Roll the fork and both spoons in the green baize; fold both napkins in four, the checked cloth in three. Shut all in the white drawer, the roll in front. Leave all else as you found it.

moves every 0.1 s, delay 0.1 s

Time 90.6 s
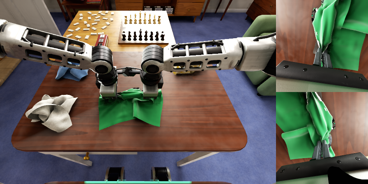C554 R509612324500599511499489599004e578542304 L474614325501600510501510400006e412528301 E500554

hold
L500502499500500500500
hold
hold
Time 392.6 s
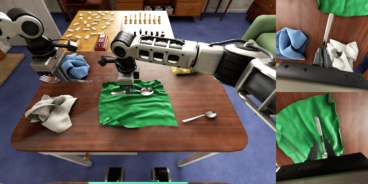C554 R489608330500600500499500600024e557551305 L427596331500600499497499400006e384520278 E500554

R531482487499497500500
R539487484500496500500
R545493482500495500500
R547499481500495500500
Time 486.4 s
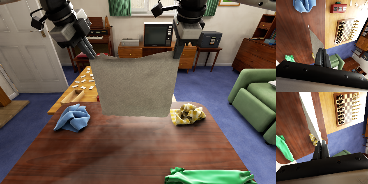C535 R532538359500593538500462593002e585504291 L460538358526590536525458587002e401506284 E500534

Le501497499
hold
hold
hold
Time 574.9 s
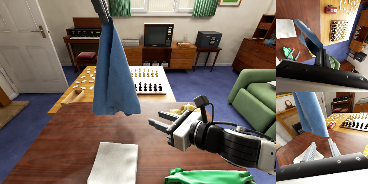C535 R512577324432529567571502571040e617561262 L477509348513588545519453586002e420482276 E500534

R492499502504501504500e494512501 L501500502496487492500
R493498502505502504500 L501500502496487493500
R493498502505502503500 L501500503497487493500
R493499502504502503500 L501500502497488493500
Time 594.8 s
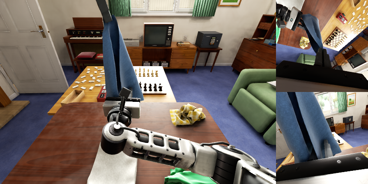C535 R489568353508500600600500492014e555583288 L478509351517589541463467587002e422482277 E500534

hold
hold
hold
hold
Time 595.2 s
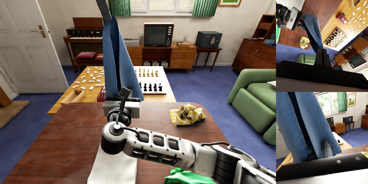C535 R489568353508500600600500492014e555583288 L478509351517589541463467587002e422482277 E500534

hold
hold
hold
hold
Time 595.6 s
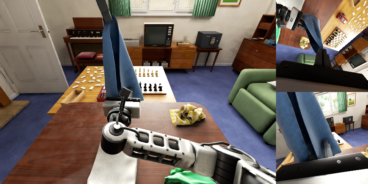C535 R489568353508500600600500492014e555583288 L478509351517589541463467587002e422482277 E500534

hold
hold
hold
hold
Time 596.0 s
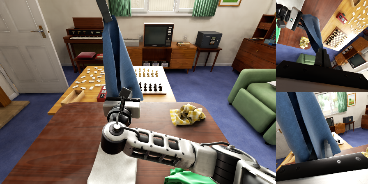C535 R489568353508500600600500492014e555583288 L478509351517589541463467587002e422482277 E500534

hold
hold
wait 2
R500501499
R500501498499500500500
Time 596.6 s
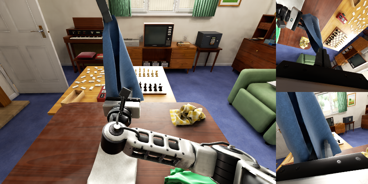C535 R489568353508500600600500492014e555583288 L478509351517589541463467587002e422482277 E500534

R500502496497500501500
R499503494496500501500
R499504493495500500500
R500505492495500500500
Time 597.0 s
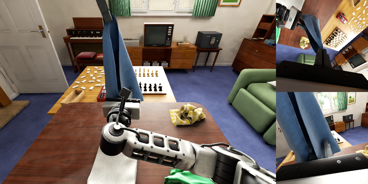C535 R489569351508504600600500492014e554583287 L478509351517589541463467587002e422482277 E500534

R500505491495500501500
R499505491494500501500
R499505492494500500500
R499505492494500500500
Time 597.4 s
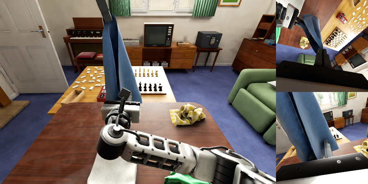C535 R489571347508513599600500492014e553585286 L478509351517589541463467587002e422482277 E500534

R499505492494501500500
R499504491494501501500e497500500
R499504492495500501500
R500504494496500500500
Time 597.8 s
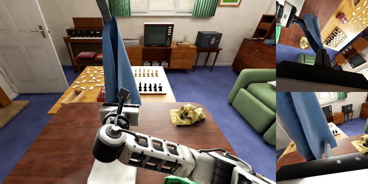C535 R488573343508522597600500492014e551586285 L478509351517589541463467587002e422482277 E500534

R500503495497500500500
R500501497498500500500
hold
hold
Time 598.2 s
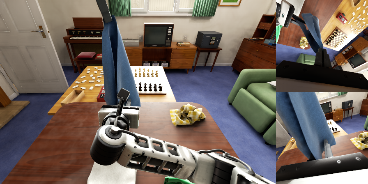C535 R488574341508526596600500492014e551586285 L478509351517589541463467587002e422482277 E500534

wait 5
R500500499
R500500497499500500500
R499499495
R499498494498499500500
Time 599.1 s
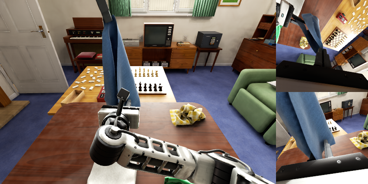C535 R488574340508527596600500492014e551586285 L478509351517589541463467587002e422482277 E500534

R499498492498499500500
R500498491497499501500
R499498491497499501500
R499497491497499500500
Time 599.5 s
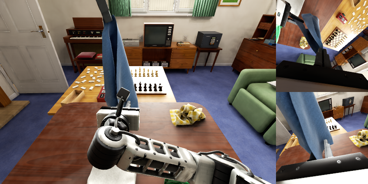C535 R488573337506531595600500494014e550587284 L478509351517589541463467587002e422482277 E500534

R499497491
R499497491498500500500
R499498490497500500500
R499498491497499500500e494504495
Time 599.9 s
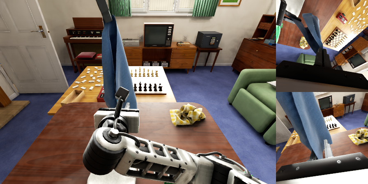C535 R487572333506534594600500494014e548587284 L478509351517589541463467587002e422482277 E500534

R500498492497499500500e494506493
R500498493e494506493
R500499495499500500500e494506493
R500499497e495505494
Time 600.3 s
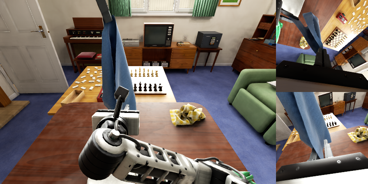C535 R487571330505537593600500495014e545590281 L478509351517589541463467587002e422482277 E500534

hold
hold
hold
R500500500
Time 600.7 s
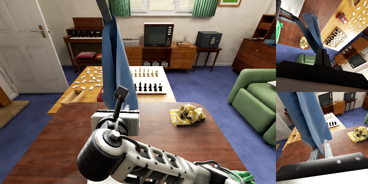C535 R487571329505537593600500495014e545590280 L478509351517589541463467587002e422482277 E500534

hold
hold
hold
hold
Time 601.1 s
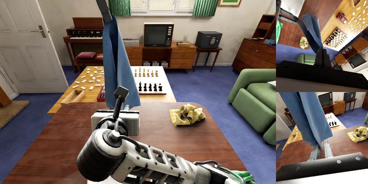C535 R487571329505537593600500495014e545590280 L478509351517589541463467587002e422482277 E500534

hold
hold
hold
hold
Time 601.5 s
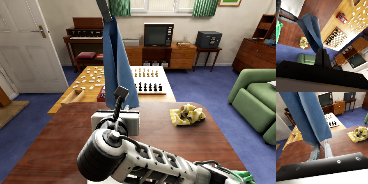C535 R487571329505537593600500495014e545590280 L478509351517589541463467587002e422482277 E500534

hold
hold
hold
hold
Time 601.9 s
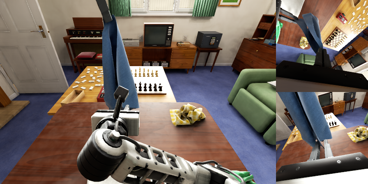C535 R487571329505537593600500495014e545590280 L478509351517589541463467587002e422482277 E500534

hold
hold
hold
hold
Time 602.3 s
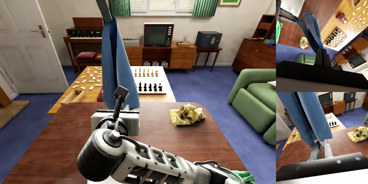C535 R487571329505537593600500495014e545590280 L478509351517589541463467587002e422482277 E500534

hold
hold
hold
hold
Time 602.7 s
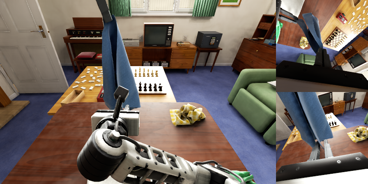C535 R487571329505537593600500495014e545590280 L478509351517589541463467587002e422482277 E500534

hold
hold
hold
hold
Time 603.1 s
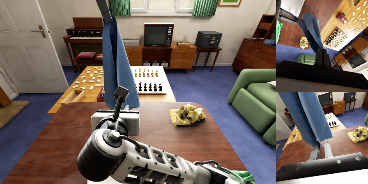C535 R487571329505537593600500495014e545590280 L478509351517589541463467587002e422482277 E500534

hold
hold
hold
hold
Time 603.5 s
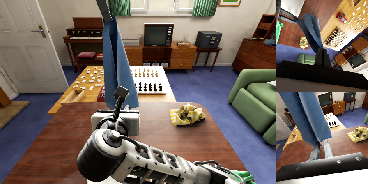C535 R487571329505537593600500495014e545590280 L478509351517589541463467587002e422482277 E500534

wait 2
Re498502496
R499501501
R499501502e496505493
R499501502e496506492
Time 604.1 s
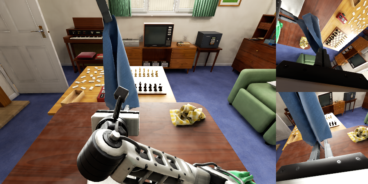C534 R487571330505537593600500495014e544592278 L478509351517589541463467587002e422482277 E500534

R500501501
hold
hold
hold
